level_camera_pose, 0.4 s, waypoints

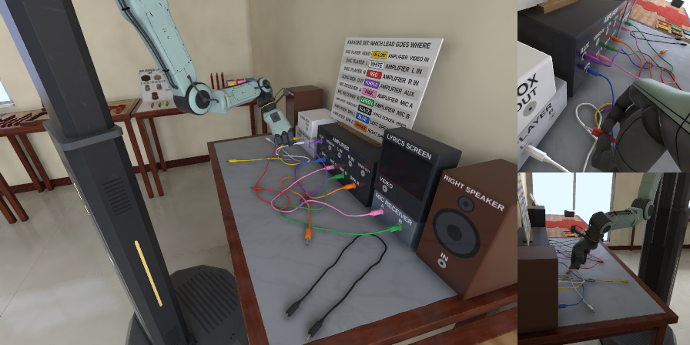R 102 446 1047, 24 94 24, 27 18 -95, 0, tips 22 44 128, 25 67 130, 8 54 76, -13 52 67. Base. Camera 1310, -3 49 87, 100 6 0
R525611512524594524527518405000t500500500i500500500m500500500r500500500 B500500500

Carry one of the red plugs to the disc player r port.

R532619512527594521520515403000t503517490i504483490r500500499
